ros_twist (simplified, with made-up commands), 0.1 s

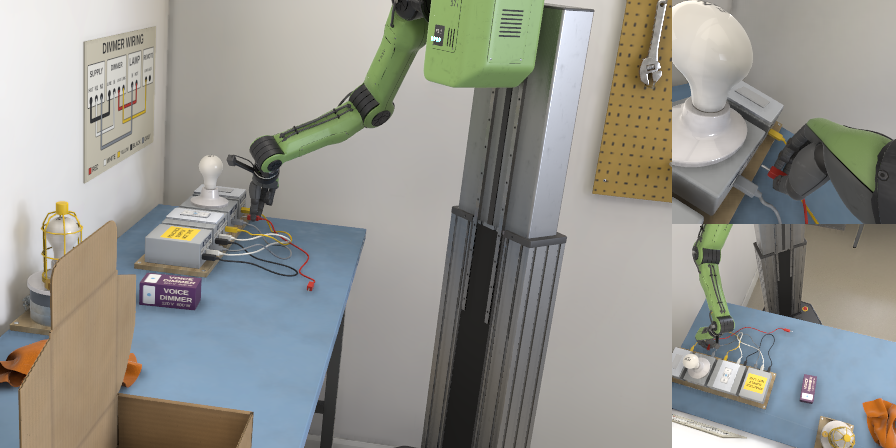R 253 -519 52, 7 -11 -99, -60 -80 5, 7, tips 15 34 124, 23 56 126, 6 55 126, -10 43 55. Base. Camera 1234 1360 701, -52 -80 -30, -85 52 9

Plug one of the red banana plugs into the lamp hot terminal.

twist: {linear: {x: 0.038, y: -0.029, z: -0.021}, angular: {x: 0.00, y: 0.00, z: 0.00}}
gripper: {position: 0.000}
thumb: {thumb_x: 0.000, thumb_y: 0.000, thumb_z: 0.000}
index: {index_x: 0.000, index_y: 0.000, index_z: 0.000}
middle: {middle_x: 0.000, middle_y: 0.000, middle_z: 0.000}
ring: {ring_x: 0.000, ring_y: 0.000, ring_z: 0.000}
cmd_vel: {linear: {x: 0.000, y: 0.000}, angular: {z: 0.00}}
